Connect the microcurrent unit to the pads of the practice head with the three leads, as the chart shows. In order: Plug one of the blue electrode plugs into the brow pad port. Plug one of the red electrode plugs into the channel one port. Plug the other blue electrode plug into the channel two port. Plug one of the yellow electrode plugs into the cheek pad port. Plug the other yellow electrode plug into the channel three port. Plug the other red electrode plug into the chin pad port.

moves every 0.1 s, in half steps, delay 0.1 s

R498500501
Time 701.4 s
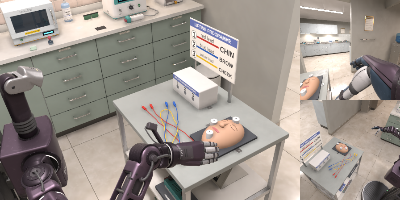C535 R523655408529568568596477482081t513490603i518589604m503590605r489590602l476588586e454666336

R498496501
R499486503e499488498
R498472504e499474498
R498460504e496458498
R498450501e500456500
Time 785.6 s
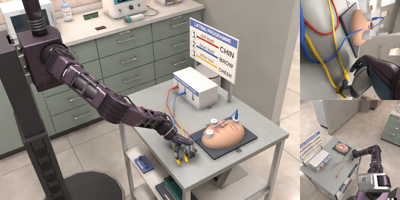C535 R521730469508580440599500514016t520518591i514557592m505536562r492533555l482533550e458650456

Rt499501500
Rt498501500
Rt497501499
Rt496501499
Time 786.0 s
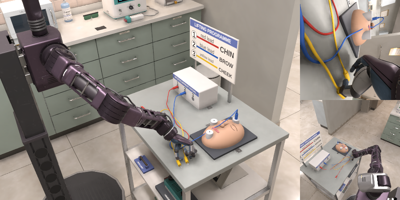C535 R521731469508580440599500514015t518520591i514557592m505536562r492533555l483533550e458650456

hold
Rt498500500
Rt499502500
hold
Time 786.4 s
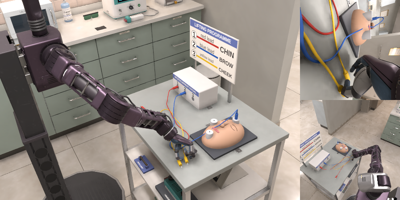C535 R521731469509580440599500514014t515520590i514557592m505536562r492533555l483533550e458650456

hold
hold
hold
hold
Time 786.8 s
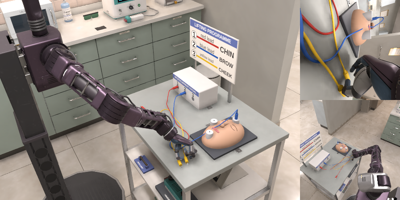C535 R521731469509580440599500514012t514522590i514557592m505536562r492533555l483533550e458650456

hold
hold
hold
R498496501
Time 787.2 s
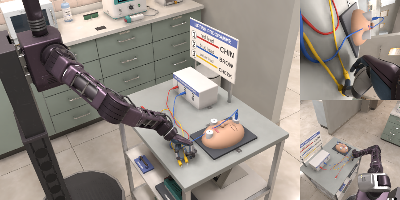C535 R521731469509580440599500514012t514522590i514557592m505536562r492533555l483533550e458650456

R496482500500498500500
R489466498500492500500
R475452490500482500500
R465452482500476500500
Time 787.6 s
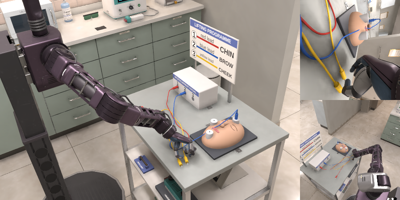C535 R520726468511580440598500518012t514522590i514557592m505536562r492533555l483533550e457647454

R469480484500480500500
R480512491500486500500
R492520498
R498510501
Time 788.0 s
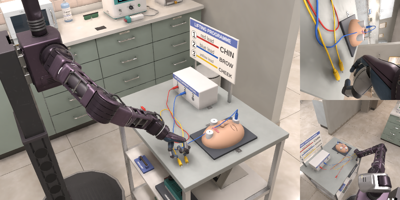C535 R515724465519580442595500531012t514522590i514557592m505536562r492533555l483533550e451642448

hold
hold
hold
R496506500502504499500
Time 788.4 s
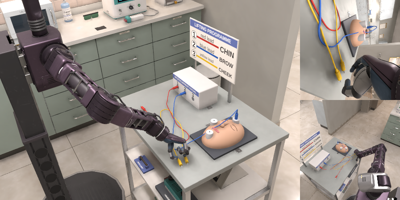C535 R515725466518580442595500530012t514522590i514557592m505536562r492533555l483533550e451642448

R493516500502506499500
R490530499500506500500
R493540500
R496536500500502500500
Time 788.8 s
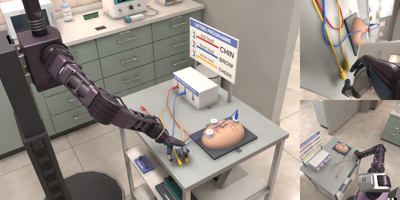C535 R513730465517580442596500527012t514522590i514557592m505536562r492533555l483533550e452645449

R497526499t500504500i500495500
R496518500
R498518501
Rt500502500i500496500
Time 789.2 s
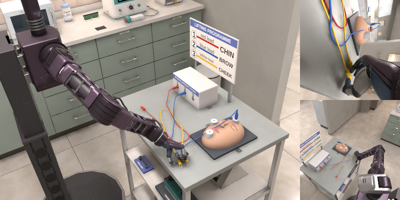C535 R513731465518580443596497526007t514525590i515553591m506536562r492533555l483533550e453646450

Rt500502500i500496501
Rt500502500i500497501
Rt501498501i500501501
Rt502505498i501496499m500500499r499501499l500500499
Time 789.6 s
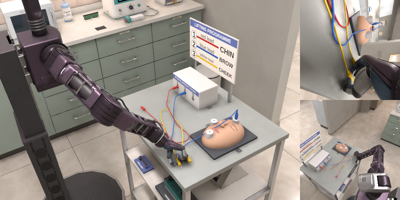C535 R513733465517580443596499527004t514526590i515549591m506536562r492533555l483533550e453647451

Rt502512494i502490494m500500497r500500498l500500498
Rt503517491i503486491r500500497
Rm500500497l501500498
Rt503517491i504484491m500500497r500500498l501500498
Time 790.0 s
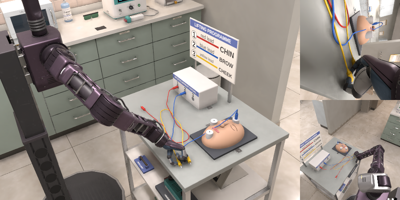C535 R513733465517580442596499527003t514527589i515549590m506536559r492533552l482533548e453647451

Rr500500498
Rm500500497r500500498l500500498
hold
Rm500500497r500500498l500500498
R498498501
R500486504504498500500
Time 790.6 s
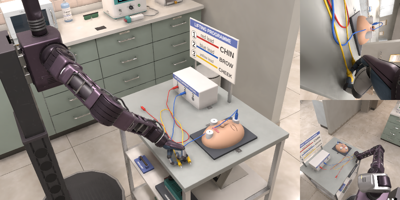C535 R513733465517580442596499527003t514528590i515549591m506537555r492533549l482533545e453647451

R505472508515492493500m500501499r499501499l500501499
R511462514527486483500t502516491i503486491m500501499
R513460520535484477500t501511494i502490494m500501499r500501499l500501499
R517460523543484475500t501508496i502492496r500501499l500501499
